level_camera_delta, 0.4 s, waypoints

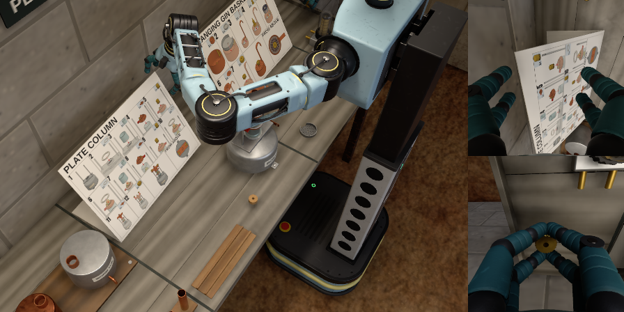R 297 1255 1609, -7 99 15, -58 9 -81, 0, tips 19 -4 131, 19 7 131, -19 5 130, -19 -6 130. L -196 1055 1021, -32 94 14, 77 34 -54, 79, tips 19 48 131, 19 -47 131, -19 -48 131, -19 48 131. Base. Camera 1358, 0 82 58, 100 0 0

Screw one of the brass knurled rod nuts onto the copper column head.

R471425452512500511500t500511495i500482491m500487493r500515492 L500500500500500500499t500500500i500500500m500500500r500500500 B500500500
